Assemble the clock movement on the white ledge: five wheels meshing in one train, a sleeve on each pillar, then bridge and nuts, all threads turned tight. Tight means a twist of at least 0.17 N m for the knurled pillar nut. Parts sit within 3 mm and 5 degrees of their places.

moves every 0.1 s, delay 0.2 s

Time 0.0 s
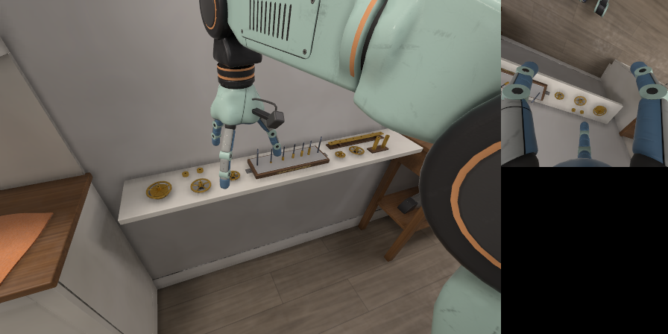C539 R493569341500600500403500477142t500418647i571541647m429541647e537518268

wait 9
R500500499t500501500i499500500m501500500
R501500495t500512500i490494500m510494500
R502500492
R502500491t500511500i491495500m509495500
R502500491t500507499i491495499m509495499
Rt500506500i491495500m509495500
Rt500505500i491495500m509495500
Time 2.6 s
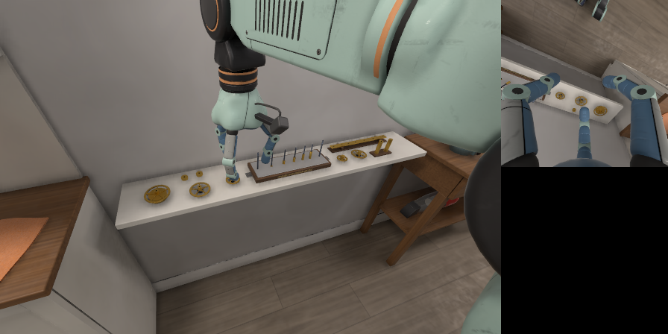C539 R494568337500600501403500477064t500453647i531518647m469518647e540517267

Rt500512500i497498500m503498500 B556473510
Rt500502500i495497499m505497499 B558472511
Rt500505498i491495497m509495497 B559472511
Rt500502499i497499499m503499499 B559472511
Rt500508498i494497498m506497498 B558472510
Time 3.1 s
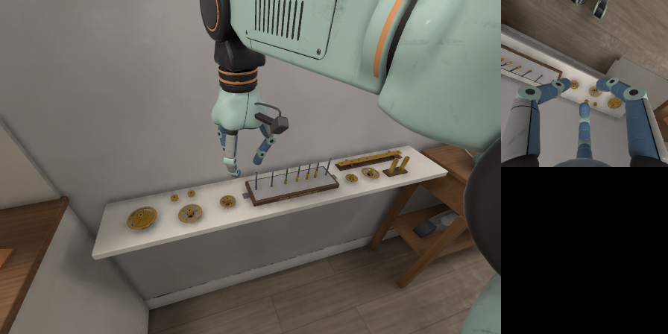C539 R494569337500600500403500477043t500467647i524514647m476514647e540517267

Rt500503501i504502501m496502501 B555474510
Rt500501500i499499500m501499500 B548477509
Rt500499501i505502501m495502501 B541480507
Ri503502501m497502501 B532484506
B524488505
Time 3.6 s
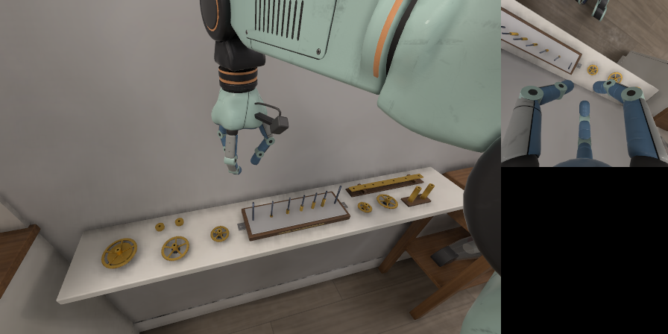C540 R494569337500600500403500477035t500472646i521512645m479512645e540517265

B514493503
hold
hold
hold
hold
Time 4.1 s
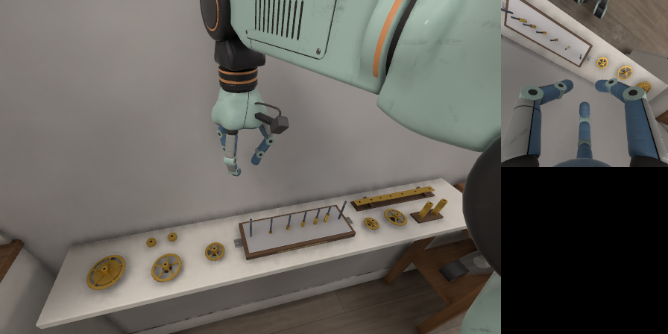C539 R494569337500600500403500477040t500472646i524514646m476514646e539517263

hold
hold
hold
R490506497500502500500
R479514494500504500500
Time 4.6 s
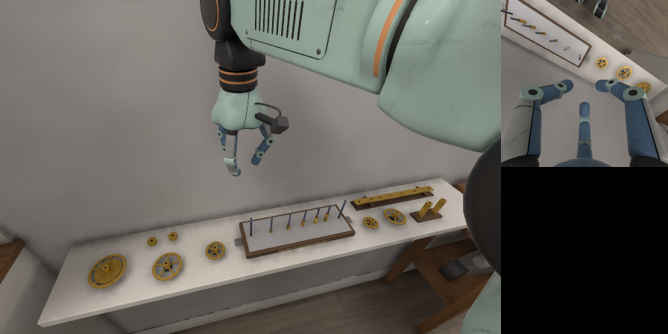C539 R494569337500600500403500477040t500472646i524514646m476514646e540517264

R468521492500505500500
R460526490500507500500
R457527488500508500500
R456528487500508500500
R456528488500508501500
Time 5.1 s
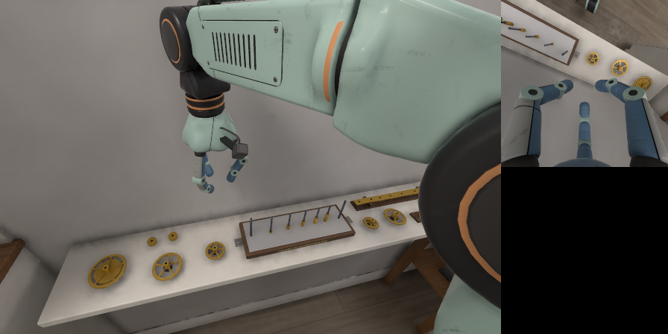C539 R476580332501600500401501488040t500472646i524514646m476514646e533519267

R456529488500508501500
R455529488500508501500
R456528488500508501500
R456528488500508501500
R455529488500508501500
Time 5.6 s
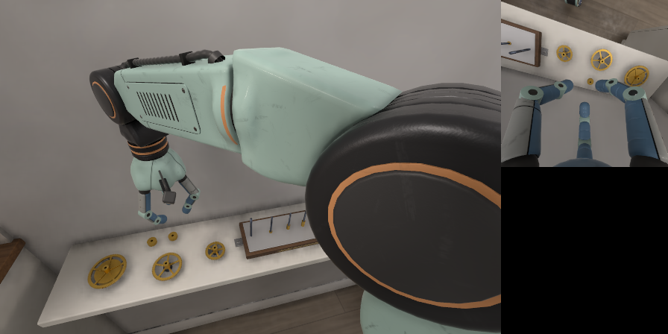C539 R452595326501600500400501503040t500472646i524514646m476514646e520525273

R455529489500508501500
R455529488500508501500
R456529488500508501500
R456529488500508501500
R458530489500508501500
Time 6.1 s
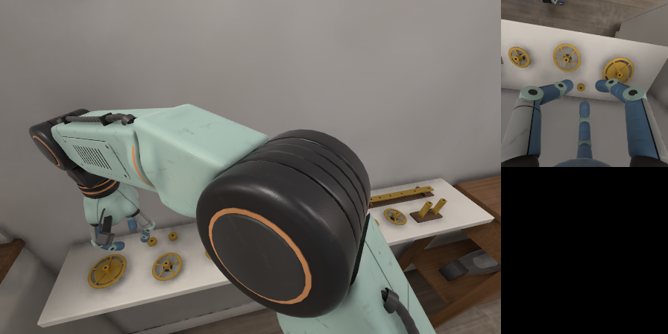C539 R427611319500600500402500519040t500472646i524514646m476514646e502537276

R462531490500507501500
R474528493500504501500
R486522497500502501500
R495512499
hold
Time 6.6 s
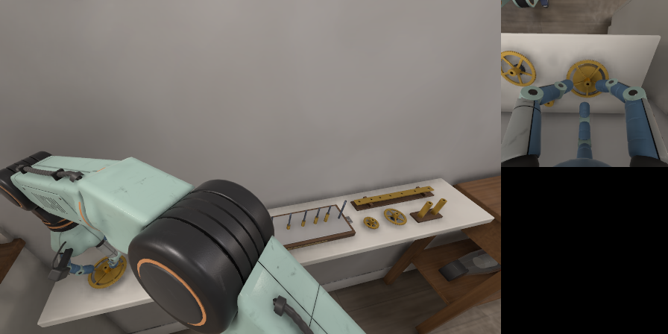C539 R411626315500600500404500529040t500472646i524514646m476514646e488550277

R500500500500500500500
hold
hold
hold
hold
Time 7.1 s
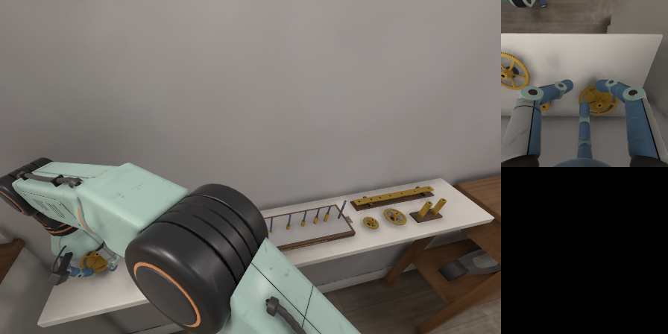C539 R410627315500600500404500529040t500472646i524514646m476514646e487551277

R496498504500504500500
R490495509500509500500
R485497513500512500500
R482500515500514500500
R484503514500513500500
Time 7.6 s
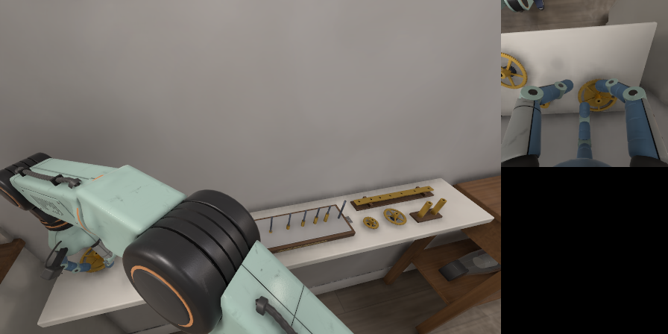C539 R406626318500600500408500540040t500472646i524514646m476514646e483556279

R489505510501510500500
R495503505
hold
R500500500500500500500
hold
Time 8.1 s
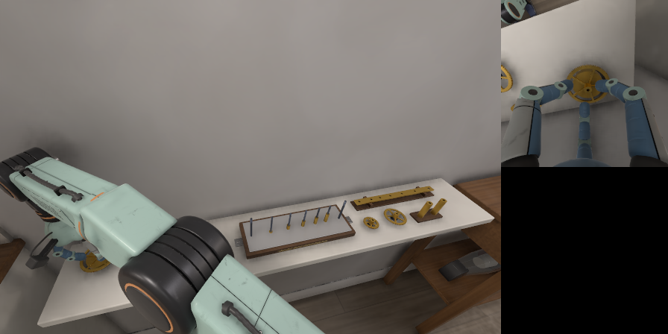C539 R401627322500600500415500553040t500472646i524514646m476514646e478568281

hold
hold
R500498501500503500500
R499497501500508500500
R498498502500512500500
R497499502500514500500
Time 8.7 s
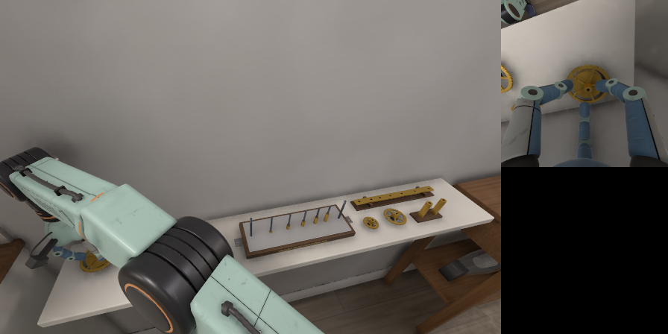C539 R401626323500600500417500556040t500472646i524514646m476514646e477569281

R498500502500515500500
R498501502500515500500
R498502502500512500500
R498504501500508500500
hold
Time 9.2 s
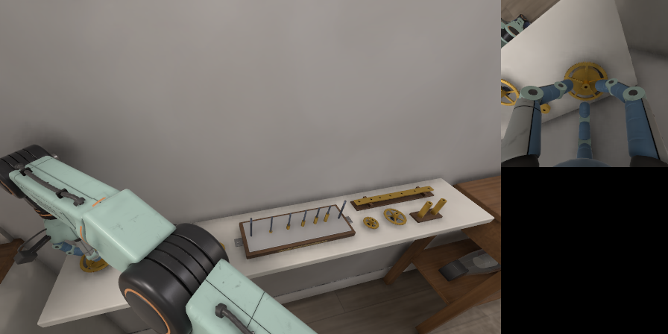C539 R400626324500600500434500576040t500472646i524514646m476514646e475574281

R500501500
hold
hold
hold
R500504500t500504500i496498500m504498500
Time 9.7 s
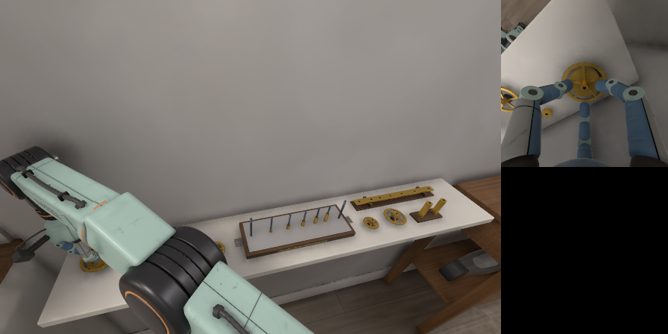C539 R400627324500600500438500578040t500472646i524514646m476514646e475574281

R500507500
R500507501t500504500i496497500m504497500
R500506500t500504500i496497500m504497500
R500506500t500504500i496497500m504497500
R500504500t500504500i496498500m504498500
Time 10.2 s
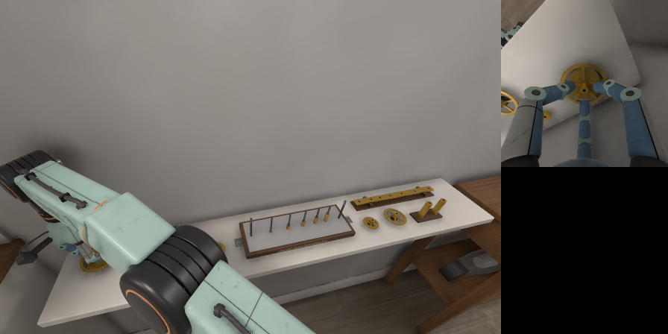C539 R400630324500600500438500578030t500476646i520511646m480511646e475574282

R500503500t500504500i496498500m504498500
R500502500t500504500i496498500m504498500
R500502500t500504500i496498500m504498500
Rt500504500i496498500m504498500
Rt500504500i496498500m504497500
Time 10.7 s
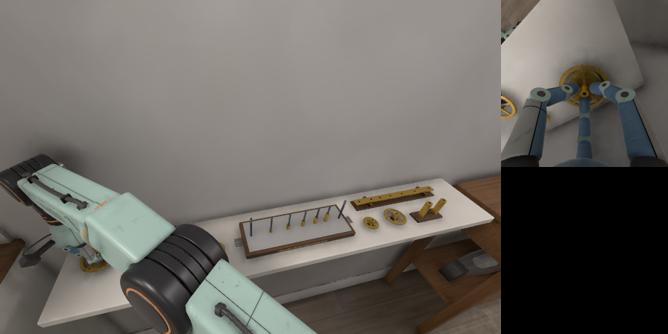C539 R400632324500600500438500578017t500483646i514508646m486508647e476573282

Rt500504500i496498500m504497500
Rt500504500i500499500m504497500
Rt500502499i497498498m503498498
Rt500507496i490494494m510494494
R500500500t500512493i482490489m517491489
R501497500t500514493i481489488m518489488
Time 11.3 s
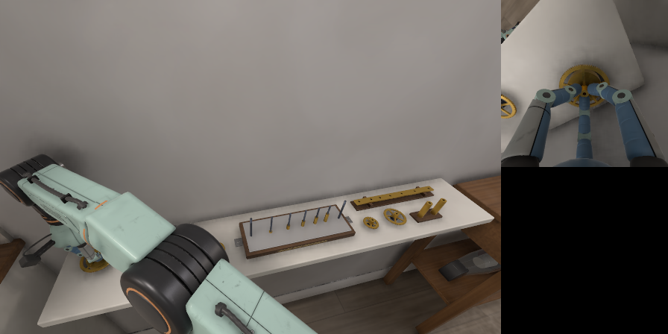C539 R400632324500600500438500578010t500487646i511507646m490506647e476573282

R506490501t500514493
R514482502500498500500i483489489
R527480504500496500500i484489489
R540479506500494500500
R548481508500493500500
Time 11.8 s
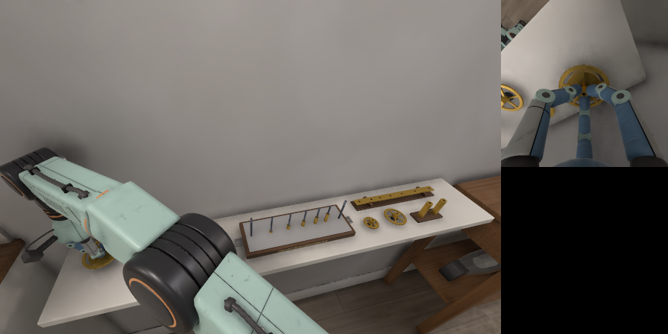C539 R406626325500600500436500577007t500487646i510506646m491505646e482562282

R550483508500492500500
R549485507500492500500
R549485507500493500500
R550484508499493499500
R550484508499492499500
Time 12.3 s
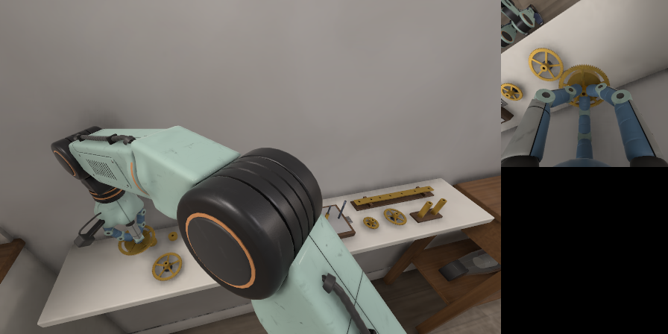C539 R432618329499600501426499567007t500487646i510506646m491505646e503538280

R549485508500492499500
R549485507500493499500
R549485507500493499500
R549485508500492499500
R549485508499492499500
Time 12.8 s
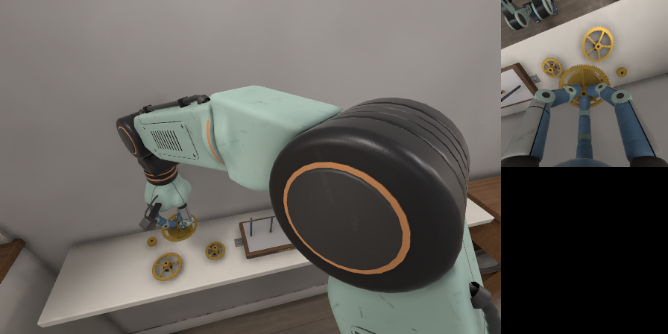C539 R460610333499600501417499555007t500487646i510506646m491505646e522526276

R548486508499493499500
R548487508500493499500
R550489508500492499500
R551492508500492500500
R551495509500492500500t500514492i485489490m516489489
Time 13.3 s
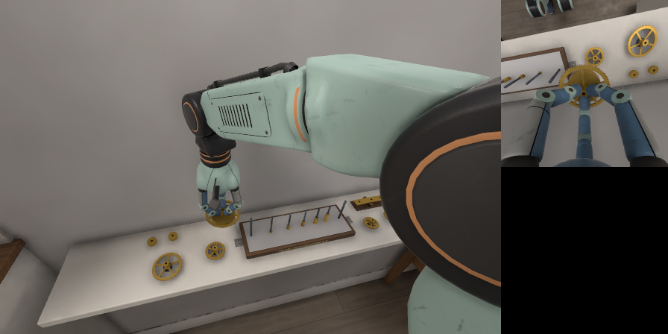C539 R487603337500600500409500542007t500487646i510506646m491505646e536519269

R549498508500493499500
R545502507500493499500
R531509505500495499500
R517513503
R506509502
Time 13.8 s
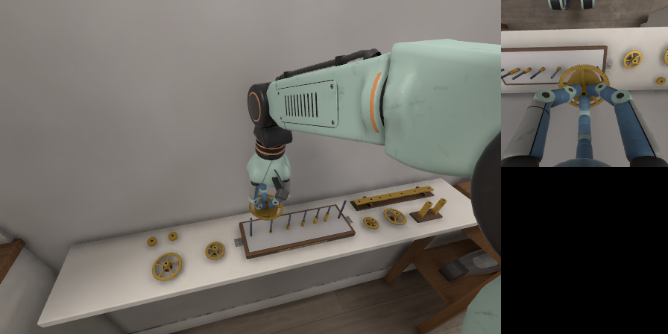C539 R511604341499600500405499530008t500487646i510506646m491505646e542517264

hold
hold
hold
hold
R499504499500499499500
R499508499500499498500
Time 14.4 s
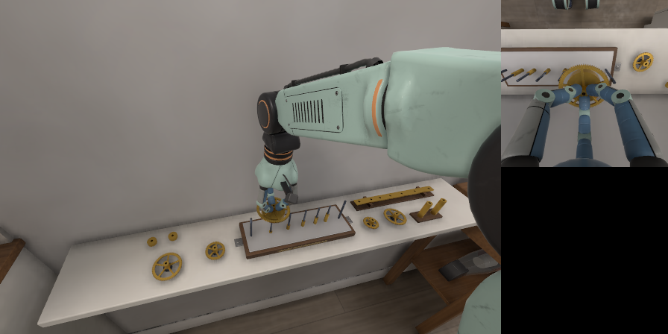C539 R513607341500600500405500530008t500487646i510506646m491505646e542517265

R499509500t500515492m515488489
R500508500
R501509500
R501512500
R500518500
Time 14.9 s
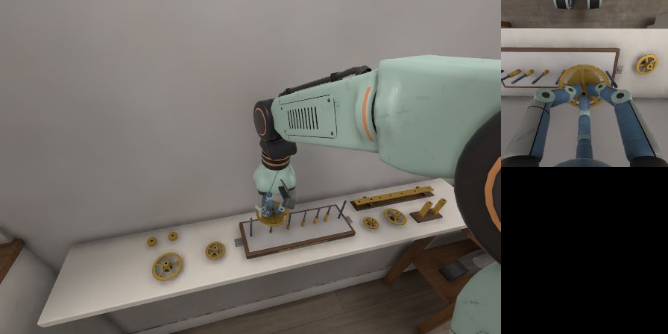C539 R513611341502600500404502529008t500487646i510506646m491505646e541517266

R500523500
R500524499
R500523500
R500516500
R500510500
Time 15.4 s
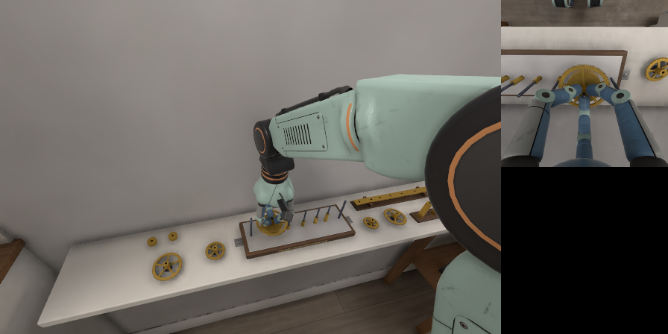C539 R513624341502600500404502529008t500487646i510506646m491505646e540519271

R500504500
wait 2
R500501499t500508496i492494496m508494495
Rt500499500i499500500m501500500
Rt500498500i502501500m498501500
R501501500t500496500i504502500m497502500
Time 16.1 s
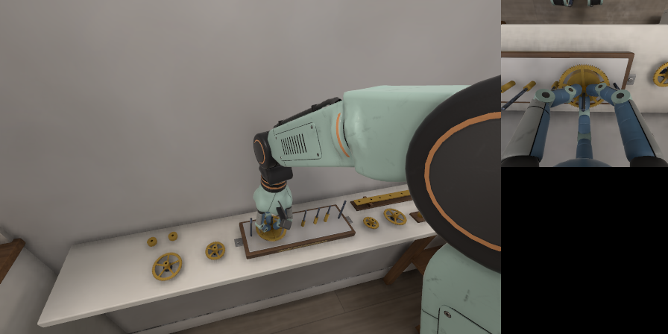C539 R512626341502600500404502529009t500486646i510506646m490505646e539520272

Rt500490500i510506500m489506500
Rt500484500i515509500m484509499
Rt500484500i516509500m488507500
Rt500487500i514508500m494504500
Rt500499500i510505501
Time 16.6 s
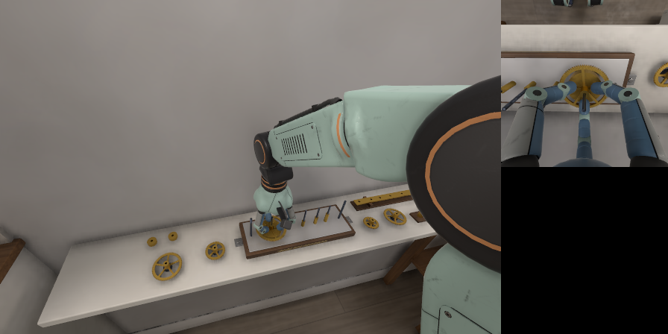C539 R513626341502600500404502529038t500471646i522513645m477513646e539520272

Rt500504500
Rt500500501i505502501
Rt500503499i494497499m507496498
Rt500507498i487493497m512493496
Rt500510497i484491496m514492495
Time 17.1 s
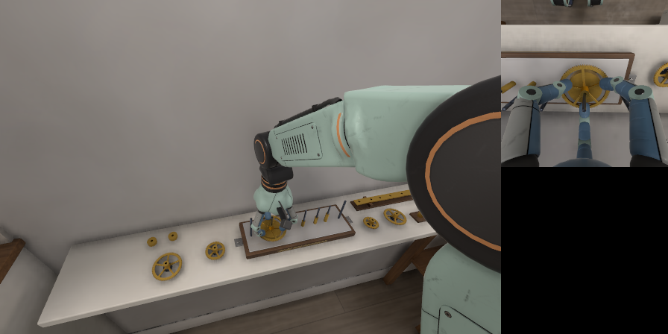C539 R513626341502600500404501529046t500469646i530517646m477514646e539520272

Rt500509497i487493496
Rt500497502i504502503m491505503
hold
Rm487507504
R500493500m494503502
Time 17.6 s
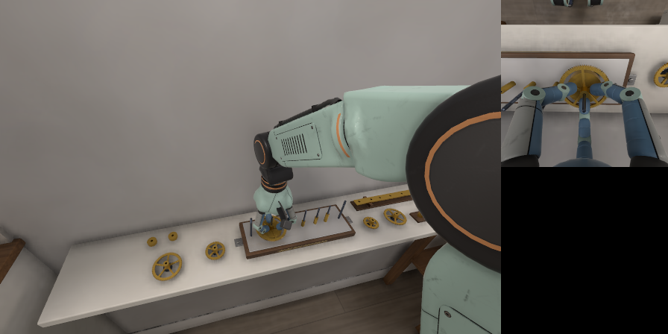C539 R513626341502600500404502529031t500475646i520512645m482511645e539520272

R500482500i504502501
R498470499i502501500
R495459498i501500500
R484464495
R466481489
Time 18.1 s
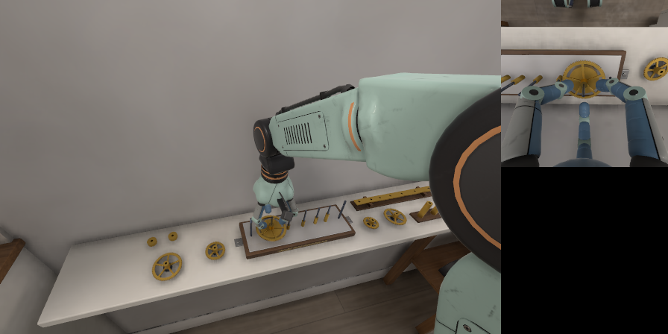C539 R512614341502600500404501529040t500472647i525514646m476514647e541518267

R453495484i499500500
R449502482
R449506482500500501500
R450510482
R450513482
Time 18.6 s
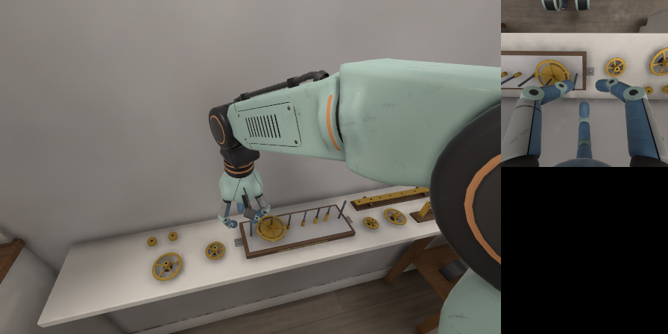C539 R489610333502600500404502529040t500472647i524514646m476514647e536518267

R452516483
R453518483
R453517483500500502500
R453518484
R456520485
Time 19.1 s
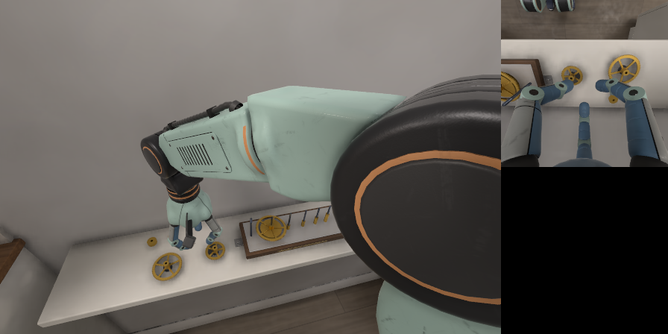C539 R462618323501600500404501529040t500472647i524514646m476514647e524524272

R465522488
R478521492
R490516496
R497507499
hold
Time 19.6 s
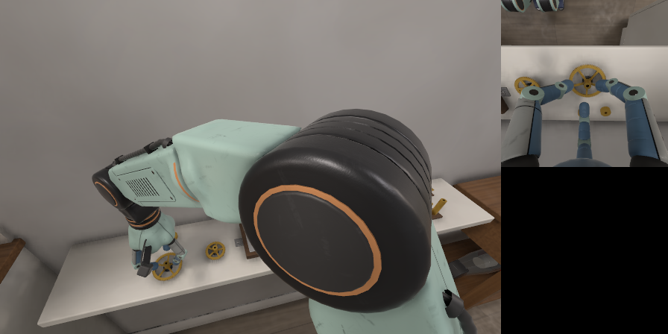C539 R446628318501600500404501529040t500472647i524514646m476514647e512530275

R500500500
hold
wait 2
R499504500t500505500i496498500m505498500
R498508500
R499509500t500505500m505498500
